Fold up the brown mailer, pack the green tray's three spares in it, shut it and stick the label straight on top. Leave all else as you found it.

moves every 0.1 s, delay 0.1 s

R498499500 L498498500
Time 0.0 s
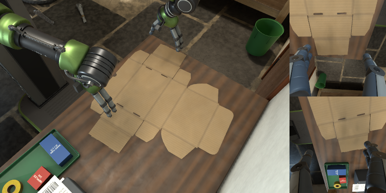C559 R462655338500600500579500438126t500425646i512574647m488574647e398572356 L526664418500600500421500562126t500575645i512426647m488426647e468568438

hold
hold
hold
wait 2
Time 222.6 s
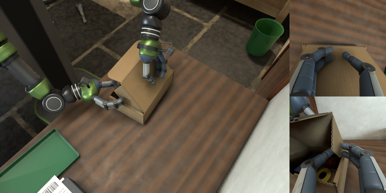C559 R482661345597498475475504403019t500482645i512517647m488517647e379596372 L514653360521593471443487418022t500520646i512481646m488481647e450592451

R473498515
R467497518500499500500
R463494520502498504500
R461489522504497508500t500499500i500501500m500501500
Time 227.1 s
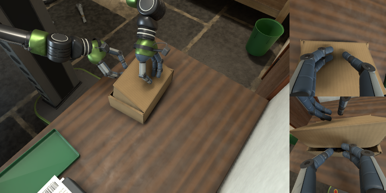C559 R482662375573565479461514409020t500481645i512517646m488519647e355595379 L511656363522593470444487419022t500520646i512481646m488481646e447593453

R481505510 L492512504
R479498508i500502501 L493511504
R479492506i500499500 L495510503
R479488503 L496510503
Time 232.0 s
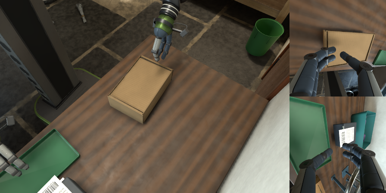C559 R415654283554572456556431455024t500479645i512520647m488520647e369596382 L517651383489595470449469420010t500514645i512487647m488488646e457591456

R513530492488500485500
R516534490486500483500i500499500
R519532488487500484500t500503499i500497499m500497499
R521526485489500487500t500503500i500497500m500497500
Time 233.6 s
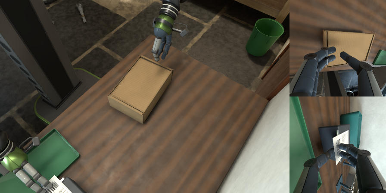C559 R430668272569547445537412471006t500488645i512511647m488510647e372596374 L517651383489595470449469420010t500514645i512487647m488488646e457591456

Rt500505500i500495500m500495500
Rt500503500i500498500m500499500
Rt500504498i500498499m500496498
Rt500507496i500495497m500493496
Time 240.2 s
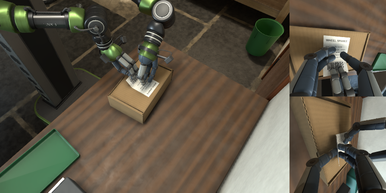C559 R492664371566564460555423467000t500493644i512507646m488506646e381596378 L504663363490595470449469419010t500514645i512487647m488488646e456590448

L498510500
L498508501m500498501
Lm500496502
Li500496502m500495503
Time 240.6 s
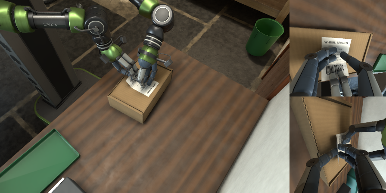C559 R492664371566564460555423467000t500493644i512507646m488506646e381596378 L504665363490595470449469420007t500514645i512490645m488491644e457589447

Li500495503m500494504
Li500494503m500493504
Rt500503499i500494498m500495498 Li500493503m500492504
R500498500t500501499i500498499m500498499 Li500493503m500491504
R501497499t500499500i500501500m500501500 Li500492504m500490505
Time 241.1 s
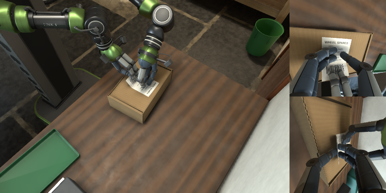C559 R492664371566564460555423467000t500493644i512507646m488506646e381596378 L504665363490595470449469420006t500514645i512490645m488491644e457589447

R501497499t500498500i500503500m500502500 Li500491504m500489505
R501497499t500500499i500501500m500501500 Lm500489505
R501497499t500499500i500502500m500502500 Li500491504m500488505
R502497498t500495500i500505500m500506500 Li500490504m500488505
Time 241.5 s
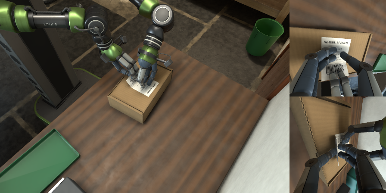C559 R492663371566564460555423467000t500491644i512508646m488507646e381596378 L504665363490595470449469420007t500514645i512489646m488490645e457589447

Rt500493500i500506500m500507500 Lm500487505
R500498499t500493501i500505501m500506501 Li500490504m500486506
R498499500t500494501 Li500489504
R496500501t500495501 Lm500485506
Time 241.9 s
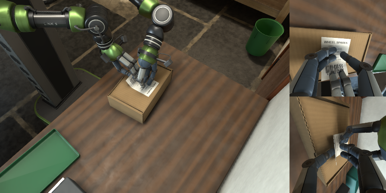C559 R493662370566564460555423467013t500484645i512514646m488514646e382596378 L504665363490595470449469420008t500514645i512489646m488490646e457589447

R495500502t500497501
R494500503 Li500489503m500484505
R493499503
R493499504t500502500 Li500488504
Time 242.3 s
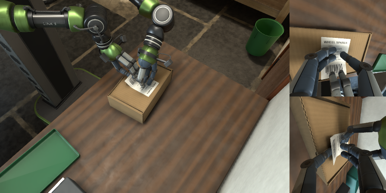C559 R492662371566564460555423467018t500479646i512515647m488515647e381596378 L504665362489595470449469420008t500514645i512488646m488489646e457589447

Rt500503499 Li500488504m500483506
Rt500504499
Li500487504m500482506
Rt500504498
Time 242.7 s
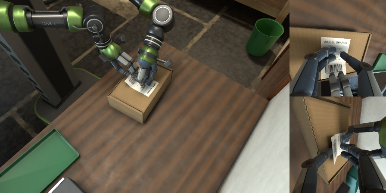C559 R491663371566564460555423467016t500481647i512515647m488515647e380596378 L504665362489595470449469420009t500514645i512488646m488489646e457589447

Rt500504498 Lm500482506
Li500487504m500481506
hold
R496499502t500503498
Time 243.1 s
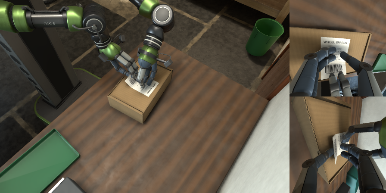C559 R491662372566564460555423467014t500483646i512515647m488515647e380596378 L504665362489595470449469420009t500514645i512488646m488489646e457589447

R496499502 Li500487504m500480506
hold
hold
Li500486504m500479506
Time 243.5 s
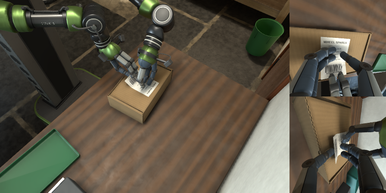C559 R490663372566564460555423467014t500484645i512515647m488515647e379596378 L504665362489595470449469420009t500514645i512488647m488488646e457589447

hold
Rt500502499
Lm500479506
hold
Lm500478506
Rt500501500
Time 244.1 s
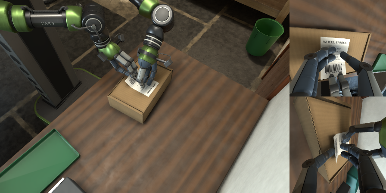C559 R490662372566564460555423467013t500485645i512515647m488515647e379596378 L504665362489595470449469420010t500514645i512487647m488488646e457589446

Rt500499501
Rt500498501
hold
Lm500478505
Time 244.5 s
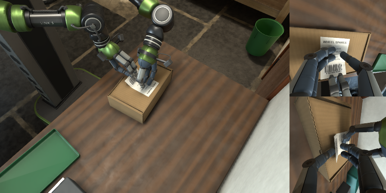C559 R490662372566564460555423467013t500485645i512515647m488515647e379596378 L504664362489595470449469420010t500514645i512487647m488488646e457589446

hold
hold
R501500500 Lm500478505
Li500488503
Lm500478505
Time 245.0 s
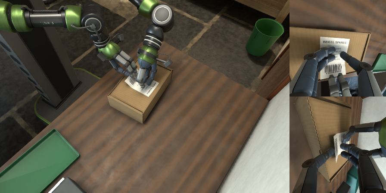C559 R490662372566564460555423467014t500484645i512515647m488515647e379596378 L504664362490595470449469420010t500514645i512486647m488487646e457589446

hold
hold
R496500503
R491499505t500499500i500501500m500501500 Li500489503
R485497507 Lm500477506
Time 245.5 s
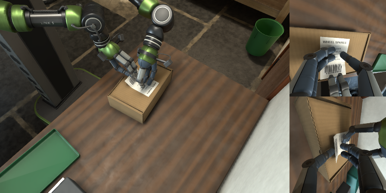C559 R489662372566564460555423467014t500484645i512515647m488515647e379596378 L504665362489595470449469420010t500514645i512486647m488487646e457589446

R481494507t500497500i500504500m500504500
R476488504i500503500m500503500
R473483498501501500500t500496500i500504500m500504500 L499508503
R471477483504503501500i500503500m500503500 L499501503
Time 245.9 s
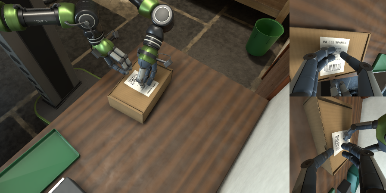C559 R483660374566564460555423467020t500481645i512518647m488518647e374596378 L504665362489595470449469420010t500514645i512486647m488487646e457589446

R473473468507505501500t500496500i500504500m500504500 L498494503
R474471456509507501500t500496500i500504500m500504500 L495487506i500491503
R475469450509508501500t500496500i500504500m500504500 L490483509i500495502
R475469449510508501500t500496500i500504500m500504500 L480485514i500505499m500486502
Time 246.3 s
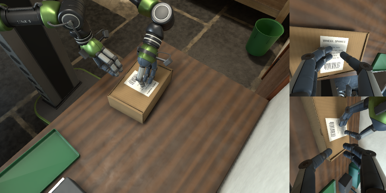C559 R475652365563568462554427459029t500476645i512522647m488522647e364596377 L503662362489595471449469419021t500514645i512477649m488475651e456589447

R475469449509508501500t500497500i500504500m500504500 L472490518i500509498m500499500
R477471453509508500500t500497500 L468497520i500509497m500516496
R479474457508507500500t500497500i500503500m500503500 L470503518m500519495
R483480465506506500500 L479509513m500515496
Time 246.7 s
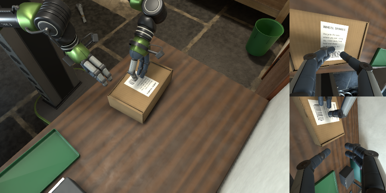C559 R468643349560572464551432447037t500472645i512526647m488526647e360596380 L496660368490595470449469419016t500514645i512485647m488476650e448593454

R488485473504504501500 L488514508
R493491484 L495517504
R496495492 L498516501
R498498497501501500500 L500503500
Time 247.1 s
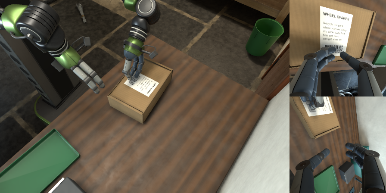C559 R464639341558574466549435442040t500471645i512528647m488528647e361596381 L492664370490595470449469420011t500514645i512487647m488486647e444594457

L503491498
L512487492
L524489486
L533494480
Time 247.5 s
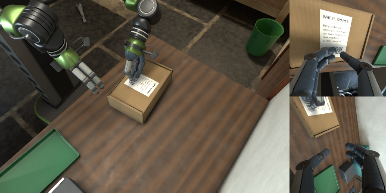C559 R464638341557574466548436441040t500471645i512528647m488528647e361596381 L493662369490595470449469420010t500514645i512487647m488487647e445594456

L538498478
L536502479
R499499501 L531506483
L521510488
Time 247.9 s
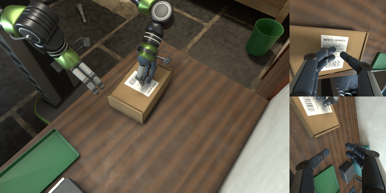C559 R464638340557574466548436441040t500471645i512528647m488528647e361596381 L505662362489595470449469420010t500514645i512487647m488487647e455590448

L511511494
L504502498
L500490502t500502500i500498500m500497500
L497479506i500497500
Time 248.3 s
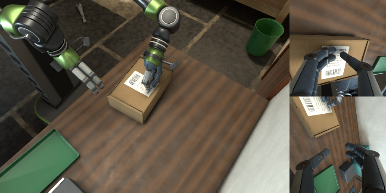C559 R464638341557574466548435441040t500471645i512528647m488528647e361596381 L509664360489595470449469420010t500514645i512487646m488488646e462586443

L494471512t500504500i500495500m500495500
L492467518
L492466522500500499500t500504500i500496500m500496500
L495467527500500498500t500504500i500496500m500496500
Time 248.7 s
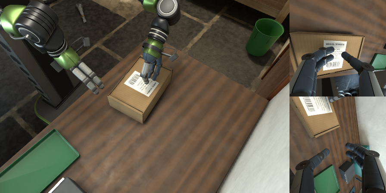C559 R464638341557574466548436441040t500471645i512528647m488528647e361596381 L507656363490595470449469420018t500518645i512482646m488483647e458589447

L499469531499501496500t500504500i500496500m500496500
L505470538499501493500t500504500i500496500m500496500
L511472544498502489500t500504500i500496500m500496500
L517474551498503486500t500504500i500496500m500496500
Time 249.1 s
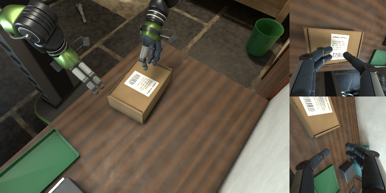C559 R464638341557574466548436441040t500471645i512528647m488528647e361596381 L508646373494595469447471420028t500523645i512478646m488478647e452592454

L521476554498503484500t500504500i500496500m500496500
L521478553498503484500t500503500i500497500m500497500
L520481549498503485500t500503500i500497500m500497500
L516484540498503487500
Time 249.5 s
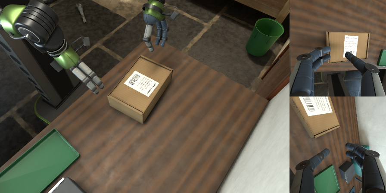C559 R464638341557574466548436441040t500471645i512528647m488528647e361596381 L514639389509594467441478423037t500528645i512474647m488474647e445595462

L513488531499502490500
L508493519
L504496510
hold
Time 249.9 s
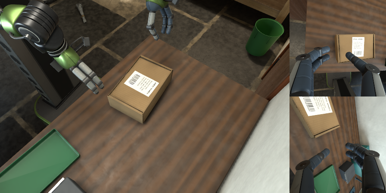C559 R464638341557574466548436441040t500471645i512528647m488528647e361596381 L519636398518592465437483424040t500529645i512472647m488472647e441595465

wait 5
R498499501
hold
hold
hold
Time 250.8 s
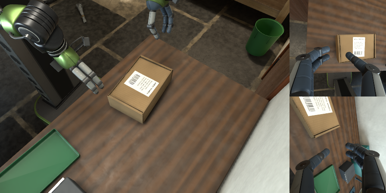C559 R464638341557574466548436441040t500471645i512528647m488528647e361596381 L519635398518592465437484424040t500529645i512472647m488472647e441595466

hold
hold
hold
hold
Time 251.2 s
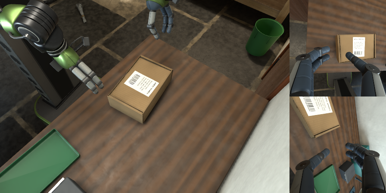C559 R464638341557574466548436441040t500471645i512528647m488528647e361596381 L519635398518592465437484424040t500529645i512472647m488472647e441595466

hold
hold
hold
hold
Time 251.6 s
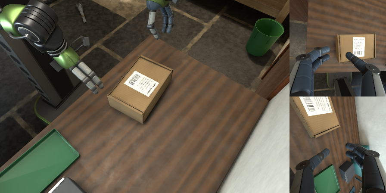C559 R464638341557574466548436441040t500471645i512528647m488528647e361596381 L519635398518592465437484424040t500529645i512472647m488472647e441595466

done
